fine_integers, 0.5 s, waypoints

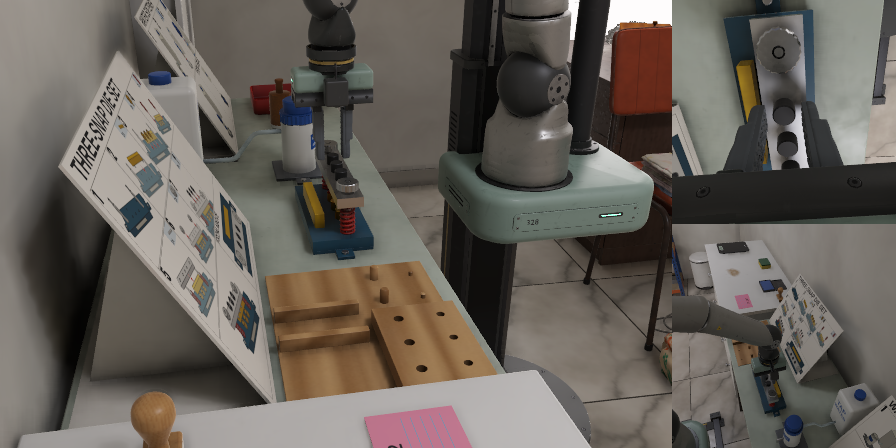R 142 -353 74, 0 0 -100, 0 100 0, 27. Camera 1103 -512 421, -89 15 -43, 17 98 -1
14218,-35346,7389,-64,31383,-22,2652

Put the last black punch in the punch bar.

14208,-35316,16088,-66,31383,-29,5952
